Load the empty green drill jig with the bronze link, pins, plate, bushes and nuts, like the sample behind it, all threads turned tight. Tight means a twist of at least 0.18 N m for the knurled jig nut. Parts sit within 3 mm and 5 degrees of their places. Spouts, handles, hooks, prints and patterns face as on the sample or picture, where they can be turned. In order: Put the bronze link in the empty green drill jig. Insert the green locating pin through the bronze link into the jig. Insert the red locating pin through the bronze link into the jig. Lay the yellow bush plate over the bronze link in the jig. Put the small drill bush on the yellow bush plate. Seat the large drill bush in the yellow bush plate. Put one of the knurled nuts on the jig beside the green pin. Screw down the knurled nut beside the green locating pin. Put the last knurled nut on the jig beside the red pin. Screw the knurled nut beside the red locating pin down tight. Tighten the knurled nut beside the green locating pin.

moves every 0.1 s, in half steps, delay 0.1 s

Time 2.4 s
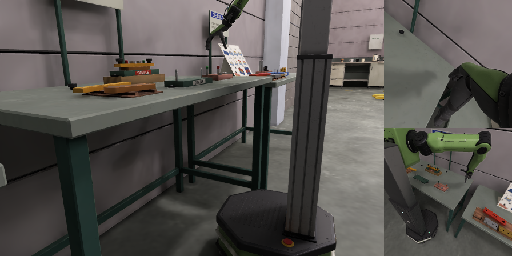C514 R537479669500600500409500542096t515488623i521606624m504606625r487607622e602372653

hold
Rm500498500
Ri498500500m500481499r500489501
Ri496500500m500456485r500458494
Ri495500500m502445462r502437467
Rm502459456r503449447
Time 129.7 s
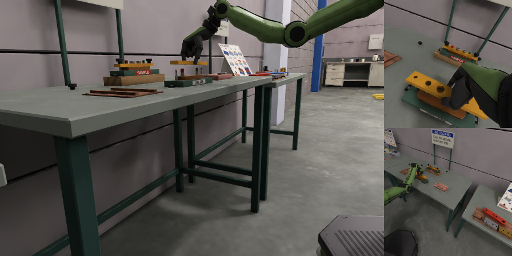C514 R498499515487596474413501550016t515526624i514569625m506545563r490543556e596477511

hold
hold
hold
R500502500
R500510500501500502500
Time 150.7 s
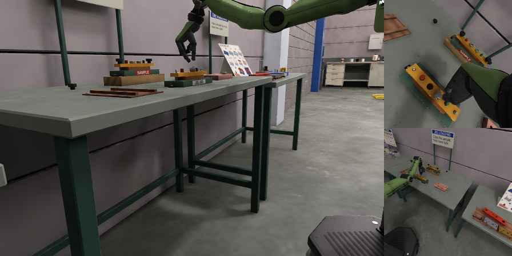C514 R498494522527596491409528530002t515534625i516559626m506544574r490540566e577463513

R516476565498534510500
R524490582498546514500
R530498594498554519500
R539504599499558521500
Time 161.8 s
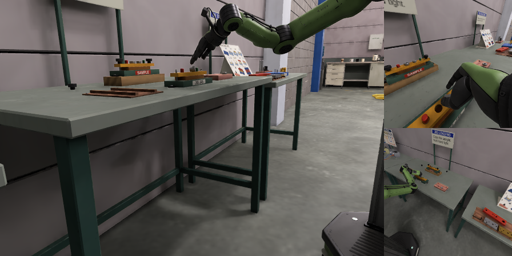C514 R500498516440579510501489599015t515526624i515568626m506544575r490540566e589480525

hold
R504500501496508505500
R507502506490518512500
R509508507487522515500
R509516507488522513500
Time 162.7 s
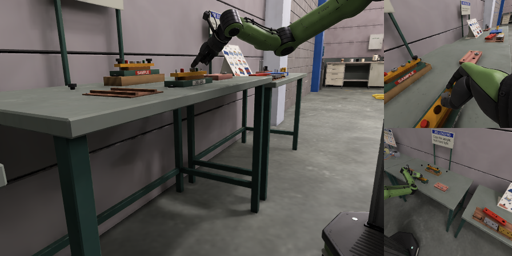C514 R502502518432573512518500598015t515526624i515568626m506544575r490540566e591482525

R501514498500498500500
hold
hold
Ri499502500
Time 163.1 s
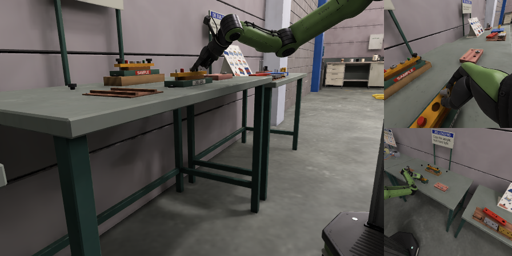C514 R502505518432573511516500599015t515526624i515567625m506544575r490540566e592483525

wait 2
Rt500505500i499496500
Ri500496500
Rt500505500i500495500
Rt500504500i501495500
Rt500501500i500498500
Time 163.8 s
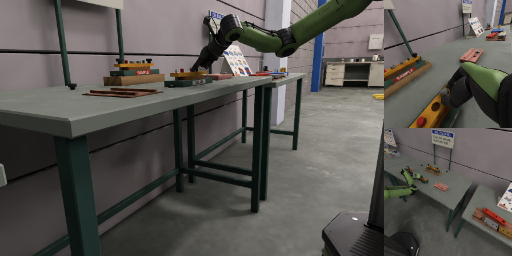C514 R502505518432573511516500599010t515529625i515564626m506544575r490540566e592483525

Rt501511496i502488496m500500498r500500498
Rt501519493i503481492m500500497r500500497
Rt501514495i502487495m500500497
Rt500512497i501490497m500500497r500500497
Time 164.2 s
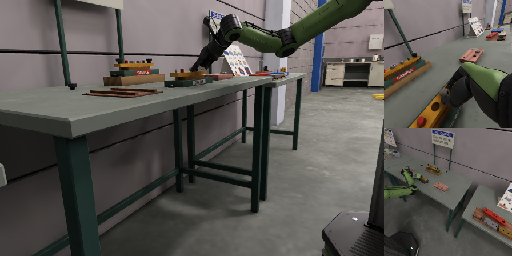C514 R502505518432573511517500599007t516530624i516561625m506544573r490540565e592483525

Rt500508498i501493498m500500497r500500497
R501498498t500503499i500497499m500500497r500500497
R499498498500498500500t499491503i498509503m500499500r500500499
Rt499496503i499505503m500500505r500500505
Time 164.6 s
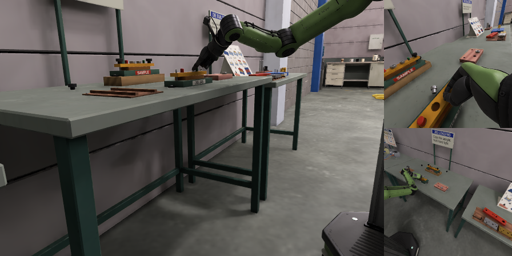C514 R502505518432573511516500599000t516540621i517552622m506544569r490540561e592483525

Rt499498503m500500505
Rt500503501i500498501
Rt500506500i500496500
Rt500506500i501495500
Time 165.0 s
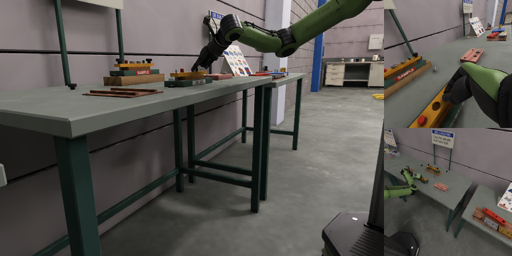C514 R501505518432573511516500599000t515537625i516557626m506544574r490540566e592483525

Rt500505500i501495500
Rt500504499i501496499
Rt501515494i502486494m500500498r500500498
Rt501516494i502485494m500500497r500500497
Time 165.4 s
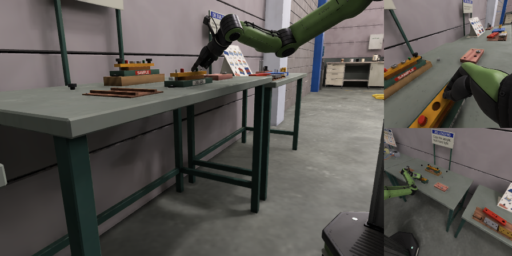C514 R501505518432573511516500599000t515541625i517553626m506544574r490540566e592483525

Rt500506498i501495498m500500497r500500497
Rt500504499i501496499m500500497r500500497
Ri501496499m500500497r500500497
Rt500504498i501496499m500500497r500501498
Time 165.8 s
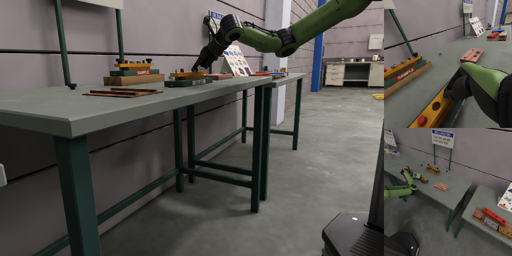C514 R501505518432573511516500599000t515542624i517553626m506544570r490540562e592483525

hold
hold
Rt500504499
hold
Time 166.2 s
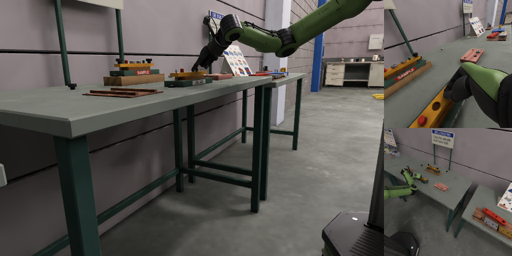C514 R501505518432573511516500599000t515542624i517553626m506544568r490541560e592483525

Rt500504499
Ri500497499
hold
hold
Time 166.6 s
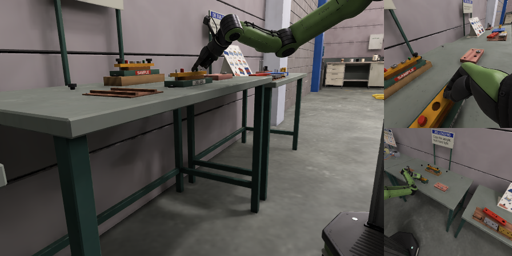C514 R501505518432573511516500599000t515542624i517553626m506544568r490541560e592483525

hold
hold
hold
Rt500503499
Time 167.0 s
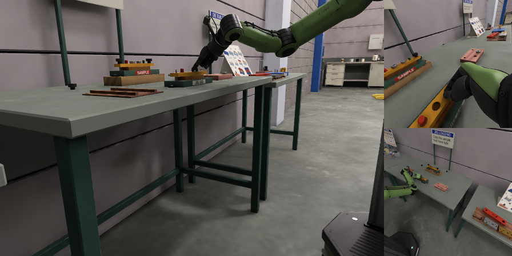C514 R501505518432573511516500599000t515542624i516554626m506544568r490541560e592483525

Rt500503498
Ri501497499
hold
hold
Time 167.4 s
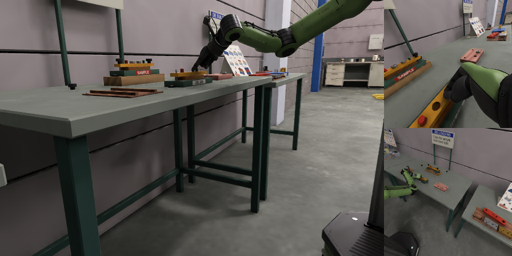C514 R501505518432573511516500599000t515542624i517553626m506544568r490541560e592483525

hold
hold
hold
hold
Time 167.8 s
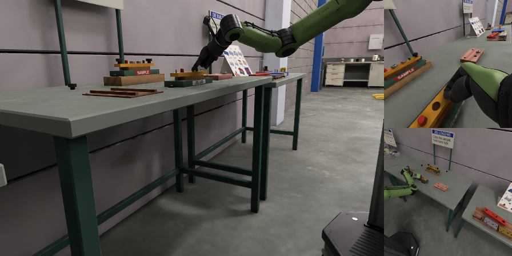C514 R501505518432573511516500599000t515541623i517553626m506544568r490541560e592483525

hold
hold
hold
hold
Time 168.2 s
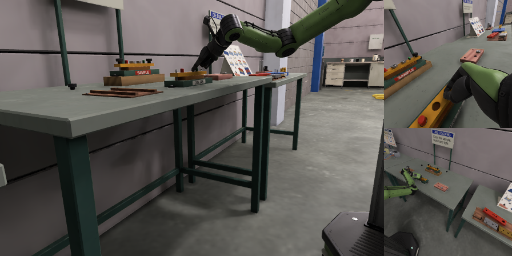C514 R501505518432573511516500599000t515541623i517553626m506544568r490541560e592483525

hold
hold
hold
hold
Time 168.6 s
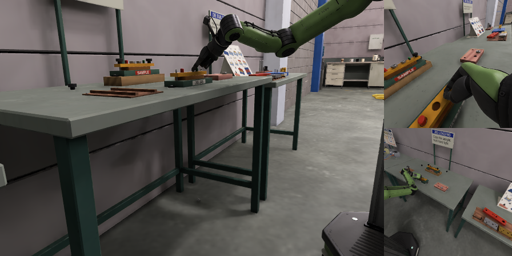C514 R501505518432573511516500599000t515541623i517553626m506544568r490541560e592483525

Ri500497499
hold
hold
hold
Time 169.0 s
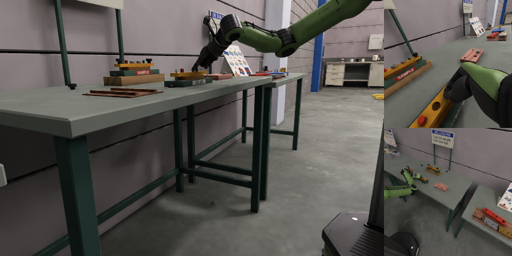C514 R501505518432573511516500599000t515541623i517553626m506544568r490541560e592483525

hold
hold
hold
hold
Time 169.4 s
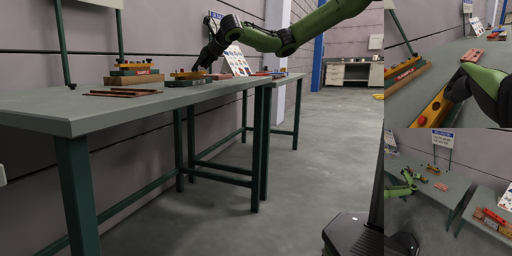C514 R501505518432573511516500599000t515541623i517553626m506544568r490541560e592483525

hold
hold
hold
R500488500500502500500
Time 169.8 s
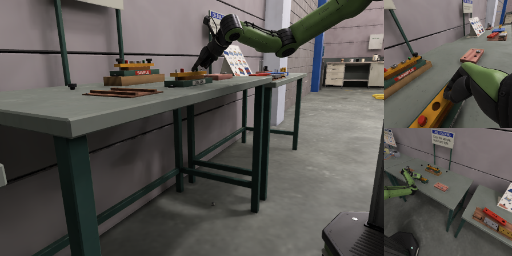C514 R501505518432573511516500599000t515541623i517553626m506544568r490541560e592483525

R501474498
R501454498500504500500
R500438500500506500500
R500428500500506500500
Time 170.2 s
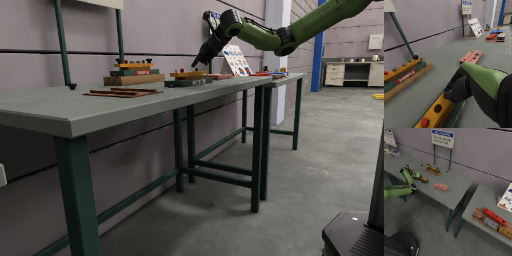C514 R501500517433573512518500598000t515541623i517553626m506544568r490541560e590481525

R502430501500504500500
R502446501
R500466500
R500486500
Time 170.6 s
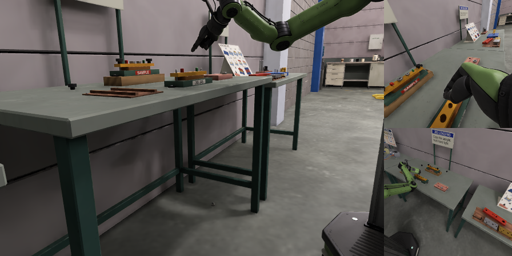C514 R502485518433573514521500598000t515541623i517553626m506544568r490541560e586476524

R500496500
hold
hold
B500500498
B500500493
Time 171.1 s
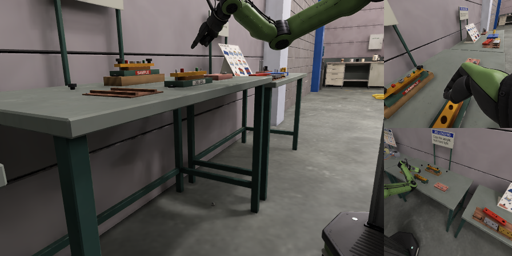C514 R501484518433573514521500598000t515541623i517553626m506544568r490541560e586476524

B500500485
B500500476
R501500502 B500500468
B500500461
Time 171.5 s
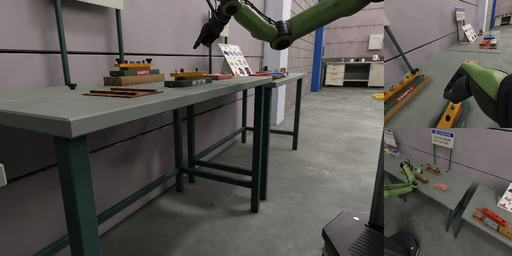C514 R505484530434573519527500596000t515541623i517553626m506544568r490541560e590476531

B500500455
B500500448
B500500443
R502498502 B500500437
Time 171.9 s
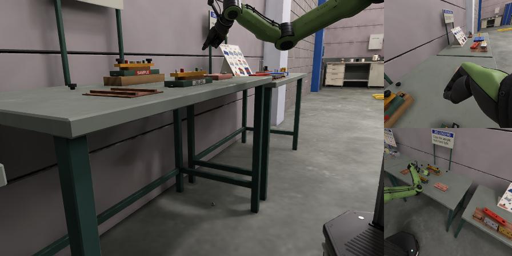C514 R516484554437573527539500592000t515541623i517553626m506544568r490541560e598476541

R502498502500502500500 B500500432
B500500427
B500500424
R500500500 B500500421
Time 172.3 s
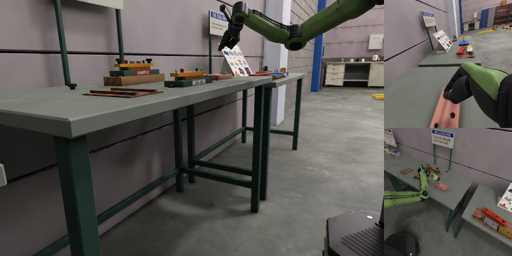C514 R538484590445573540558500581000t515541623i517553626m506544568r490541560e615476559

B500500419
B500500417
B500500416
B500500416
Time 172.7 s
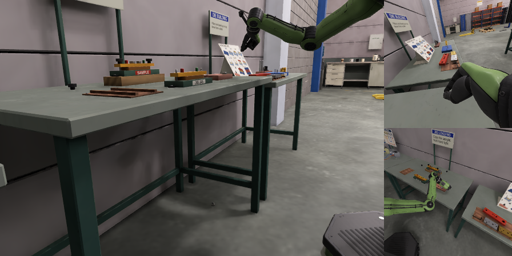C514 R579484628458573554578500562000t515541623i517553626m506544568r490541560e648476578

B500500417
B500500419
B500500421
B500500425
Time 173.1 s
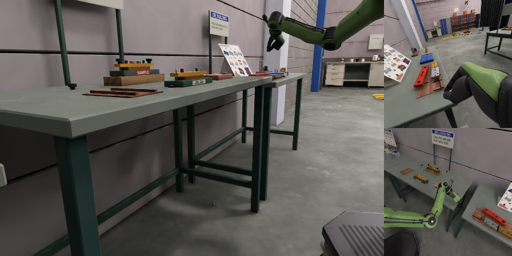C514 R617484649470573561590500544000t515541623i517553626m506544568r490541560e670476585

B500500428
B500500433
B500500438
B500500444
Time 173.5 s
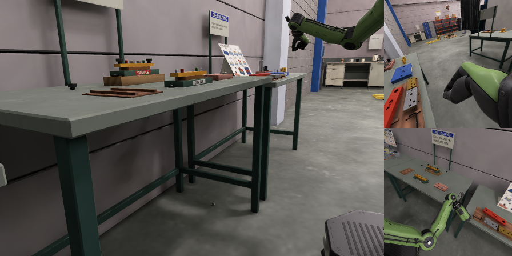C514 R658484661484573566597500524000t515541623i517553626m506544568r490541560e697476587

R498500499 B500500449
B500500457
B500500464
R497500498500500500500 B500500471
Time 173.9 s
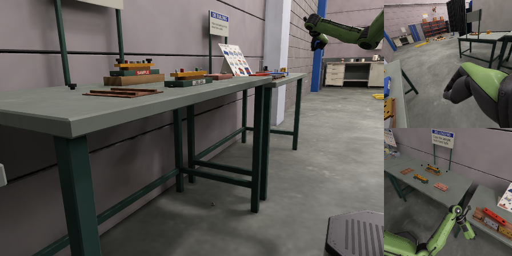C514 R687484664494573568600500509000t515541623i517553626m506544568r490541560e716476585

B500500478
B500500486
R498498499
hold
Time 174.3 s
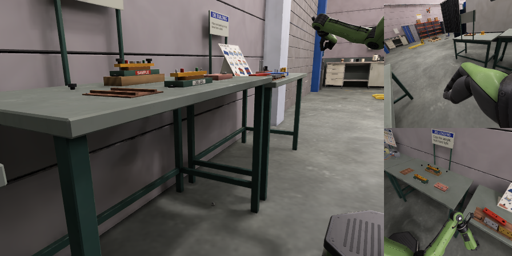C514 R698484664497573568600500504000t515541623i517553626m506544568r490541560e724476583

hold
hold
hold
R500498500499496497500i501498499
R497498501497492494500t500497500i500503500m500500502r500500501
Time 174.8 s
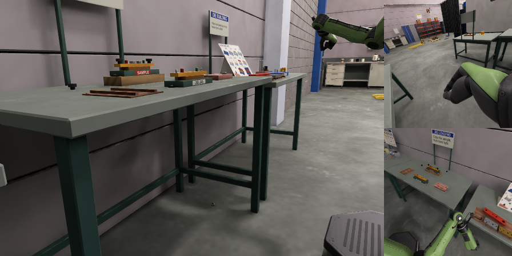C514 R698484664497573568600500504000t515541623i517553626m506544568r490541560e724476583

R495496501493486489500t500485501i499515501m500500504r500499503
R492496502489480482500t500477501i498522501m500500506r500499505
R492494502487472479500t500479500i498520500m500500502
R489492503484468475500m500500502r500500503
